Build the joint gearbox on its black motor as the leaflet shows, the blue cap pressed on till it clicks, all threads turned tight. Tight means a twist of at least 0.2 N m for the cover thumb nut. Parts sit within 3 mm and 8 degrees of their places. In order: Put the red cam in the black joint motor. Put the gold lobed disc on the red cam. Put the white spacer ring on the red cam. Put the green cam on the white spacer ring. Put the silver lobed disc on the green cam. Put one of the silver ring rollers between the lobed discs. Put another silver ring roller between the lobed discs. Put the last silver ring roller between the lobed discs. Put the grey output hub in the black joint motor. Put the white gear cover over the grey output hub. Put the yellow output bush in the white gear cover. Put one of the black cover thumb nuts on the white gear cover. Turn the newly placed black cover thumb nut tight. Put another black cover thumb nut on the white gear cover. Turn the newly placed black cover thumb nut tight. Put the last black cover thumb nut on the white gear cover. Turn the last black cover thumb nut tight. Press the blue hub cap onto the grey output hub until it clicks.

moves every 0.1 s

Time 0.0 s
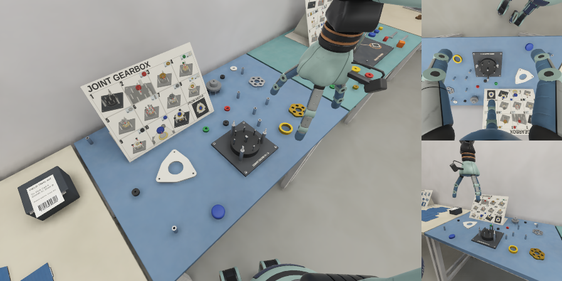C553 R550582335500600500402500482142t500418647i571541647m429541647e545506249

hold
R500496500
R500489501e500490500
R500482501501500500500e500480500
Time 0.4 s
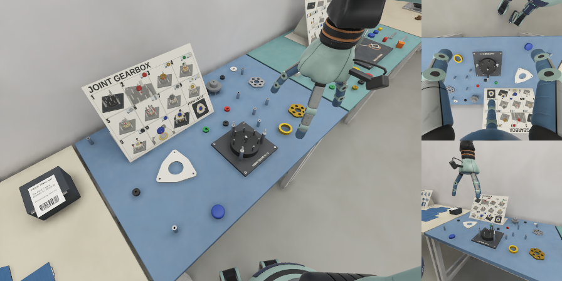C553 R550580336500600501402500482142t500418647i571541647m429541647e545508250

R499480502e501475500
R499488501499500500500e501481501
R500497499e500491502
hold
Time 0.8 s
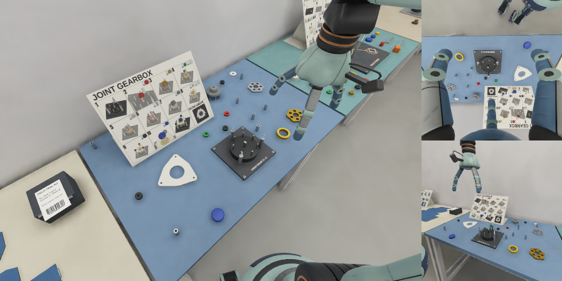C553 R549583336500600500402500482142t500418647i571541647m429541647e545506249

hold
hold
hold
hold
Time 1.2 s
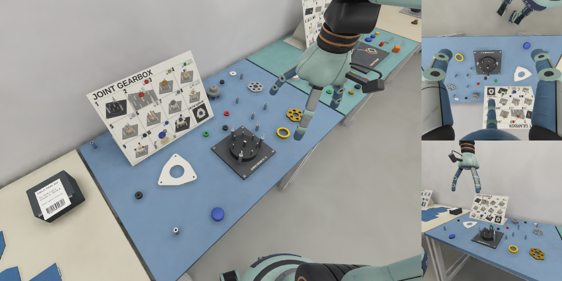C553 R549583336500600501402500482142t500418647i571541647m429541647e545506250

B501499501
B502496503
B504492506
B506489508
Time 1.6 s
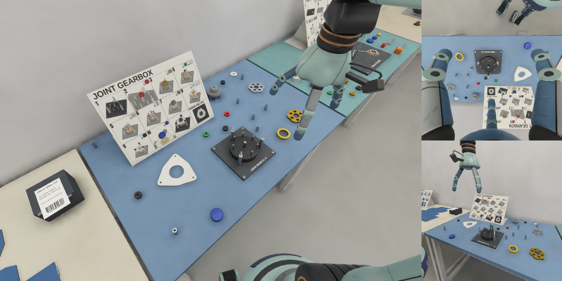C553 R550582336500600501402500482142t500418647i571541647m429541647e545506250

B508486511
B510483513
B511480515
B513477517
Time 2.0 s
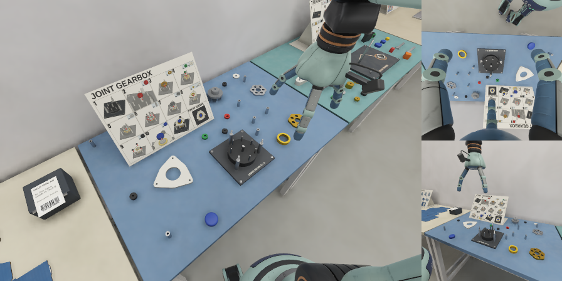C553 R549583336500600501402500482142t500418647i571541647m429541647e544506249

B514475519
B515473521
B517471522
B519468524
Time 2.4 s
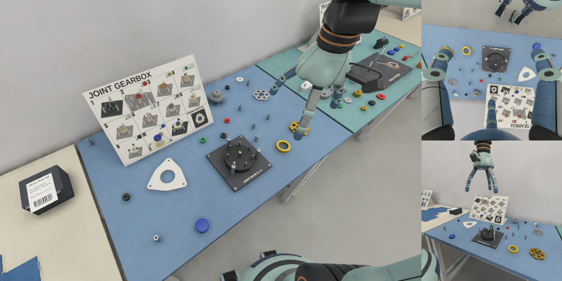C553 R549582336500600501402500482142t500418647i571541647m429541647e544506249

B519467525
B520465527
B521464528
B522462529
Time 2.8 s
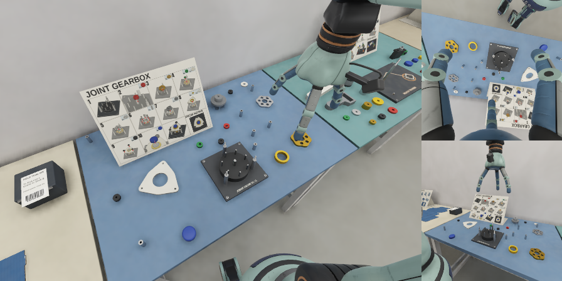C553 R550582336500600501402500482142t500418647i571541647m429541647e544506249

B522462529
B522462529
B522462530
B523461530
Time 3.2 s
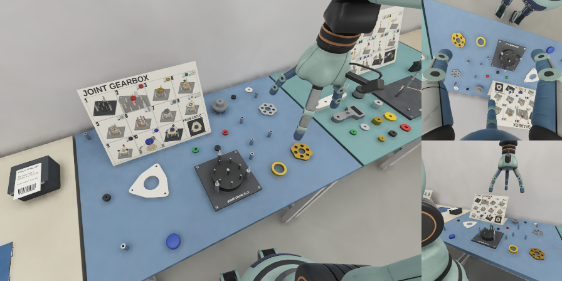C553 R549582336500600501402500482142t500418647i571541647m429541647e544506249

B522462529
B521463528
B521464527
B521465527
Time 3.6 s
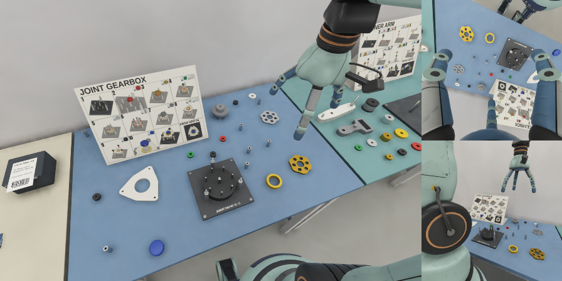C553 R549582336500600501402500482142t500418647i571541647m429541647e544506249

B520465527
B519467525
B518469524
B516472522
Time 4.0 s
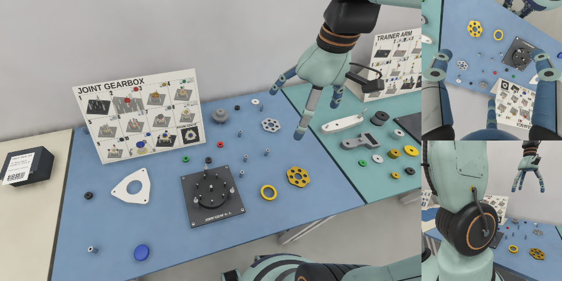C553 R549583336500600501402500482142t500418647i571541647m429541647e544506249

B515474520
B514476518
B512479516
B510482514
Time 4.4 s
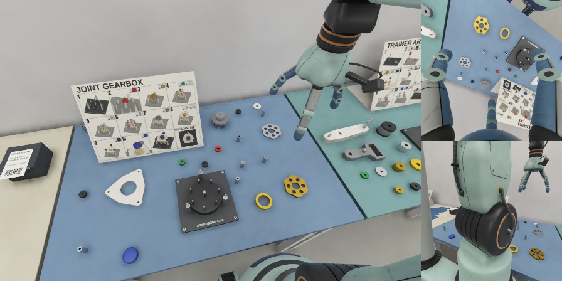C553 R549583336500600501402500482142t500418647i571541647m429541647e544506249

B508484512
B507487509
B505491507
B503494505
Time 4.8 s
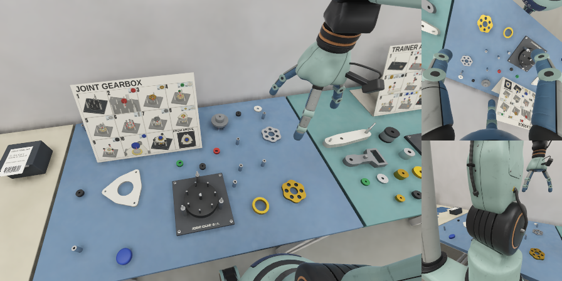C553 R549583336500600501402500482142t500418647i571541647m429541647e545506249

hold
hold
hold
R500500500
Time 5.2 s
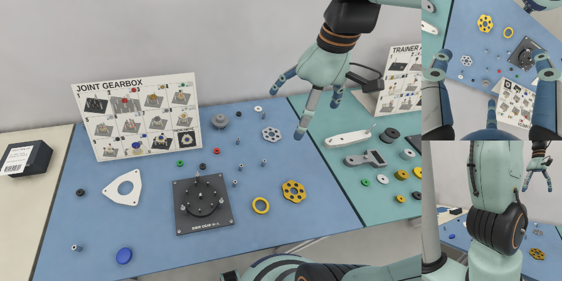C553 R549582336500600501402500482142t500418647i571541647m429541647e545506250

hold
hold
hold
R497504502500502500500t500503500i497498500m503498500
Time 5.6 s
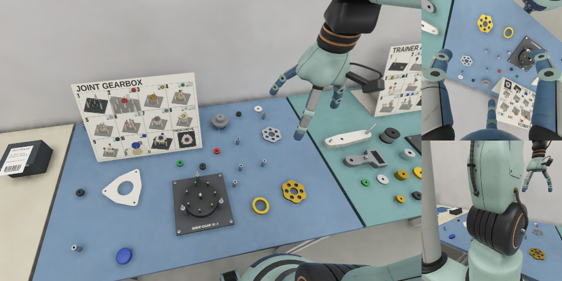C553 R549583336500600501402500483142t500418647i571541647m429541647e545506250

R494510504500505500500t500512500i490494500m510494500
R492515505500507500500i490494500m510494500
R490519507500509500500t500510499i491495499m509495499
R488521508500510500500t500507499i491495499m509495499
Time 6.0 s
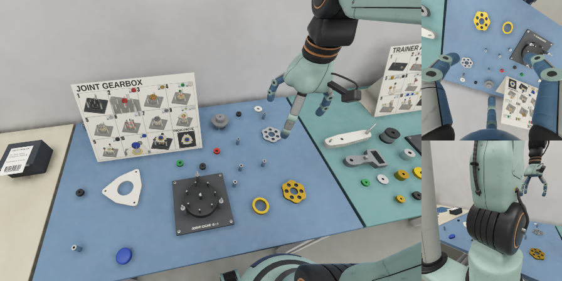C553 R545590339500600501400500494120t500431646i559534647m441534647e546506253

R487522508500510500500t500506500i490495500m510495500
R487523508500511500500t500505500i489494500m511494500
R487523509500511500500t500506500i489494500m511494500
R487522509500511501500t500507500i490494500m510494500
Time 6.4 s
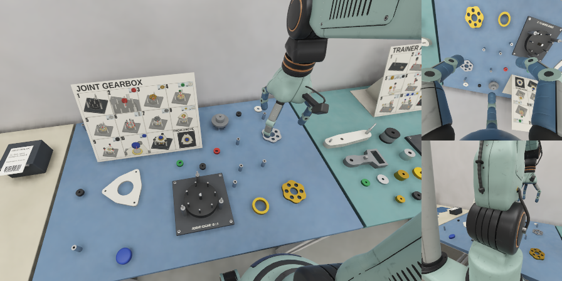C553 R540600342501600500401501510096t500439646i546527646m454527646e545507260

R487523508500511501500t500508500i490494500m510494500
R487523508501511500500t500509500i490494500m510494500
R487522509501511500500t500509500i490494500m510494500
R486523509500511500500t500509500i490494500m510494500
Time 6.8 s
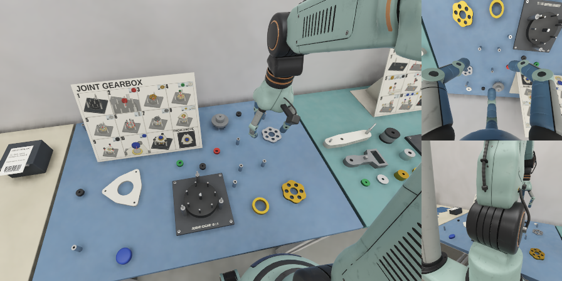C553 R534610346501600500404500527072t500450646i535520647m465520647e544509268

R487522509500511501500t500511500i490494500m510494500
R487522508501511501500t500512500i491495500m509495500
R488522508501511500500t500512500i496497500m504497500
R488522508500510500500t500512500i497498500m503498500
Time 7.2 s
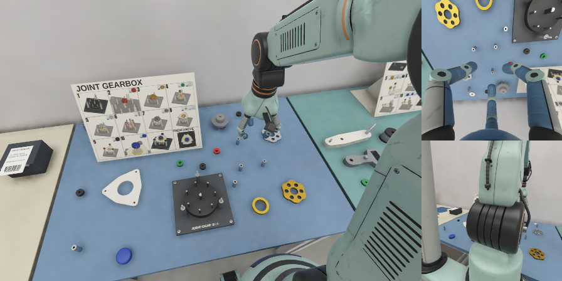C553 R528620350500600500410500543049t500464647i526515647m474515647e542511276

R487523509500510500500t500502500i496498499m504498499
R487523509500511500500t500509497i484491494m516491494
R487522508500511500500t500503499i497498499m503498499
R487523508501511501500t500512497i489494496m511494496
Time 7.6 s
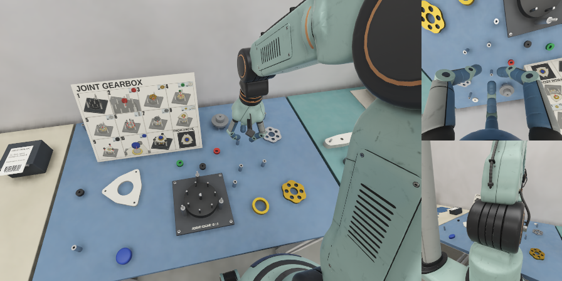C553 R523630354501600500418501557030t500471645i517510644m483510644e539515285

R487522509501511501500t500500502i508505503m492505503
R487523509500511500500t500499502
R487523509500511500500
R487523509500511500500
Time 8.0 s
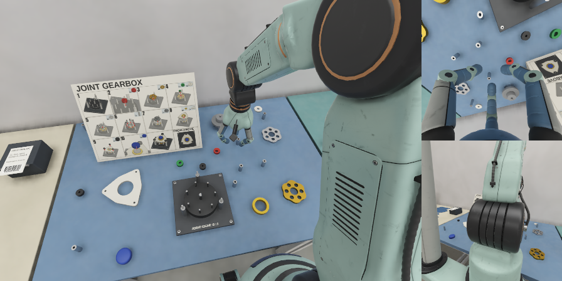C553 R517640358500600500429500570039t500472647i524514646m476514646e535520294

R487522509501511500500
R487523508501511500500
R487522508500511501500
R487523508500511501500
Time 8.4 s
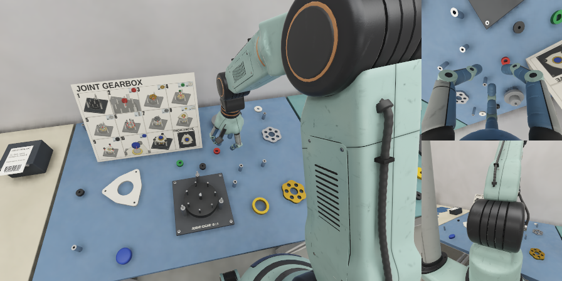C553 R511650362500600499442500581041t500472647i524514646m476514646e531526302

R487523509500511500500
R487523509500511500500
R487522508501510500500
R488520507501509500500
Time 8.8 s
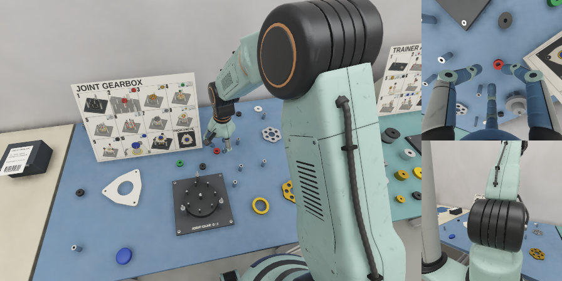C553 R506660365500600500455500589041t500472647i524514646m476514646e526533309

R490518507500508500500
R494515505500506500500
R497511502
R499505500501501501500
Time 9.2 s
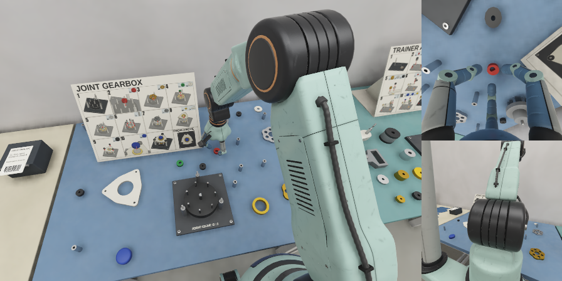C553 R503665367500600500462500592041t500472647i524514646m476514646e524538313

hold
R500500500500500500500
hold
R500501500
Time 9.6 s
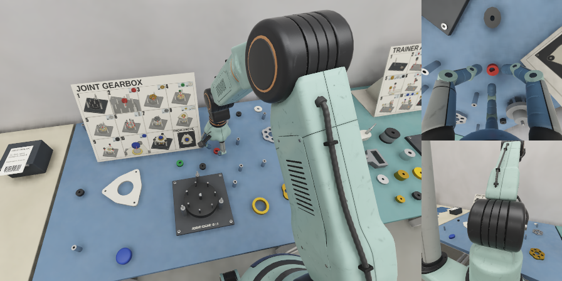C553 R503665367500600500462500593041t500472647i524514646m476514646e524539313

R501507502
R502513504
R501515503
R500513501
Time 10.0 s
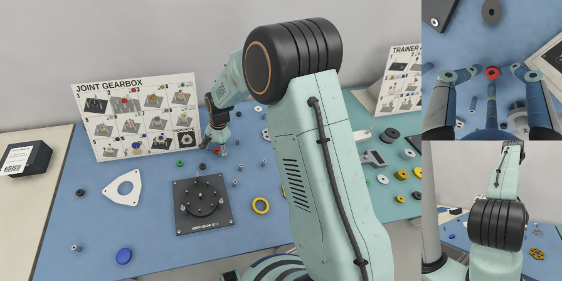C553 R504671368500600500462500593041t500472647i524514646m476514646e523542315

R500507500
hold
hold
Rt500505500i496498500m504498500
hold
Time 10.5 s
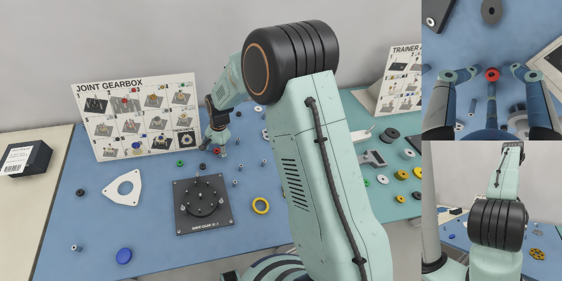C553 R504672368500600500462500592040t500472647i524514646m476514646e523543316

Rt500505500i496497500m504497500
Rt500505500i496497500m504497500
Rt500505500i496497500m504497500
Rt500505500i496498500m504498500
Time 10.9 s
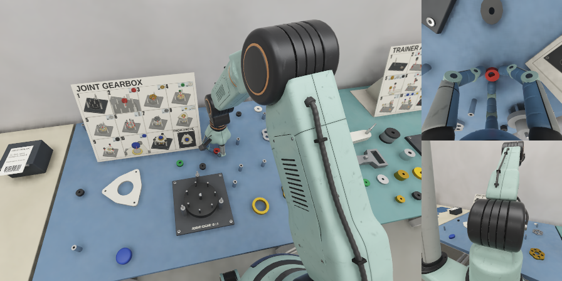C553 R504672368500600500462500592027t500479647i519511647m481511647e523543316

Rt500505500i496498500m504498500
Rt500502499i498499499m502499499
Rt500505498i494496497m506497497
hold
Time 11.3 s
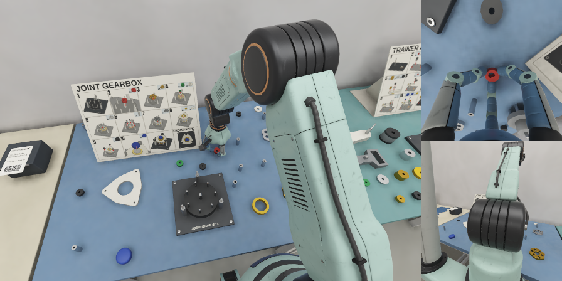C553 R504672368500600500462500592023t500481647i518510647m482510646e523543316

Rt500504498
Ri495497498
hold
Rm505497498
hold
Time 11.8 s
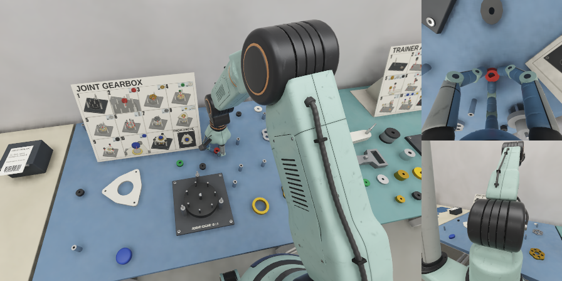C553 R504672368500600500462500592023t500481647i518510646m483510646e523543316

R500495498500501500500
R501487495500503500500
R502482484500510500500
R503483469500519500500
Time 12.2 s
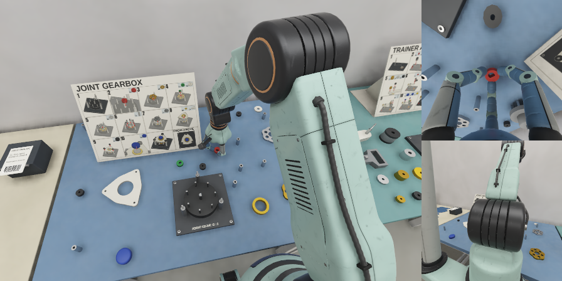C553 R504667365500600500469500595023t500481647i518510646m483510646e524538313

R504485459500525500500
R505485455500527500500
R504485455499527500500
R503485456499528500500
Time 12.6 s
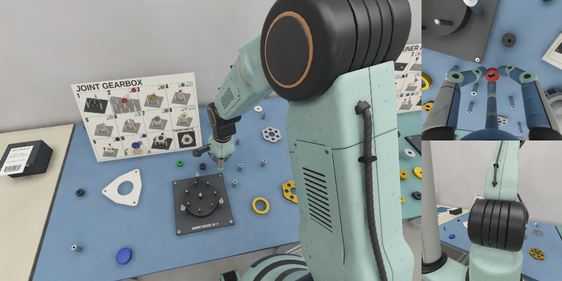C553 R506661346500600501507499600023t500481647i518510646m483510646e526527301

R500486457499527500500
R496486458499527500500
R489486460499527499500
R481485461499528499500
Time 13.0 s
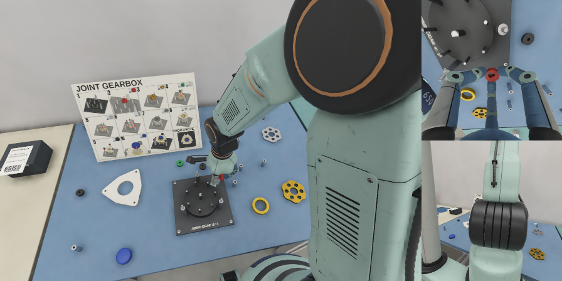C553 R504654328500600501547499588023t500481647i518510646m483510646e527518288

R473486466499526500500i494498498
R466488471499524500500
R469496479499519500500
R481507488500511501500
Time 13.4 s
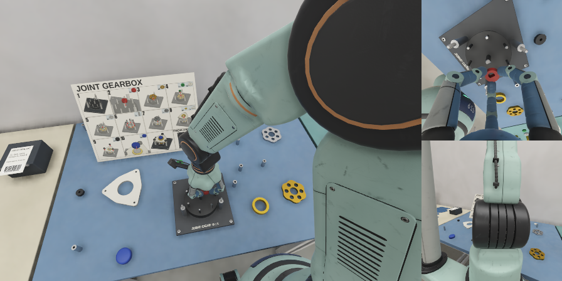C553 R491650315501600500574499567023t500482646i517510647m482510646e524516280

R492512496500504501500
R498508499
R499503500
R500501500
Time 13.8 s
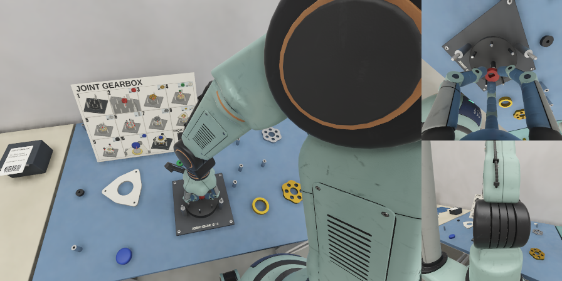C553 R489653314500600500577500564023t500482646i517510647m482510646e521517282

hold
hold
R500500501
R500501503500499500500
R500503504
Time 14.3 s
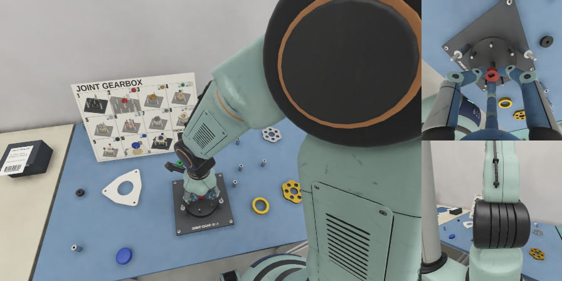C553 R489654315500600500576500565023t500482646i517510647m482510646e521517282

R500504502500499500500
R500505500
R500505500
R500505500i495496498
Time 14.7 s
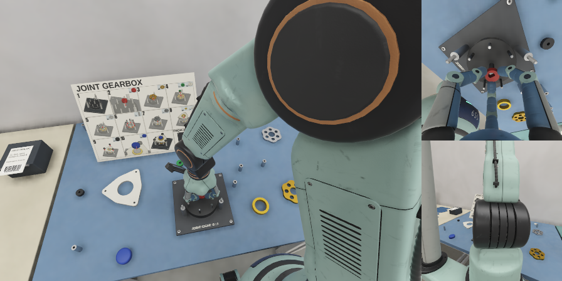C553 R489656315500600500576500565023t500482646i517510647m482510646e520518284

R500505500
R500505500
R500505500
R500506500
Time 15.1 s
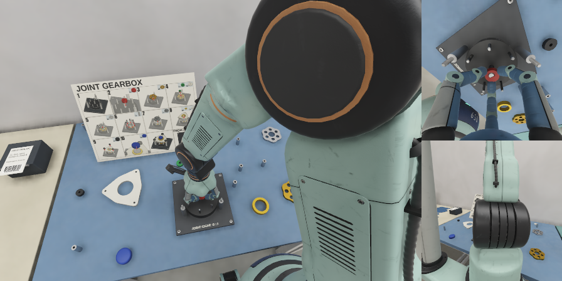C553 R489658315500600500576500565023t500481646i517510647m482510646e519520285

R500505500
R500505500
R500505500
R500505500
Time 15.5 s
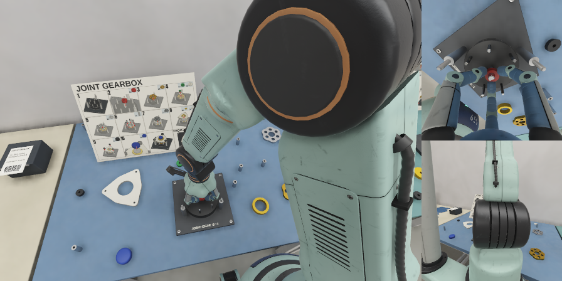C553 R489660315500600500576500565023t500481646i517510647m482510646e518521287

R500505500
R500505500
R500506500
R500504500
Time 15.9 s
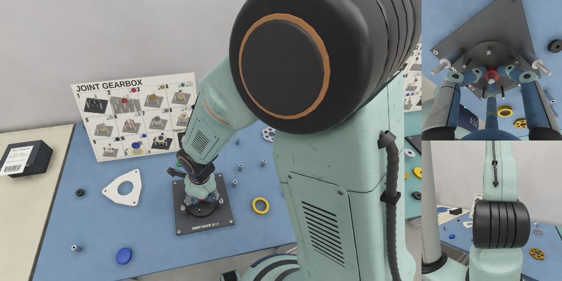C553 R489663315500600500576500565023t500481646i518510647m482510646e516522288

hold
Rt500502499i497499499m503499499
Rt500500499i499500500m501500500
Rt500498500i502501500m498501500
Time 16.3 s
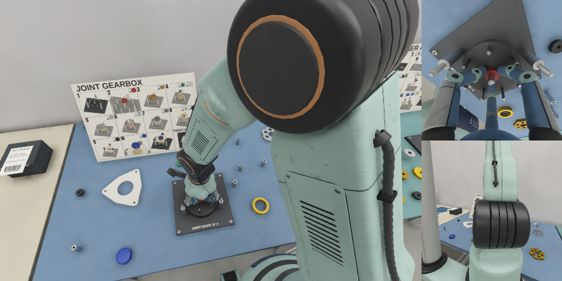C553 R489663315500600500576500565024t500481646i518510647m482510647e516522289

Rt500496500i504502500m496502500
hold
Rt500497500m498501500
Rt500498500
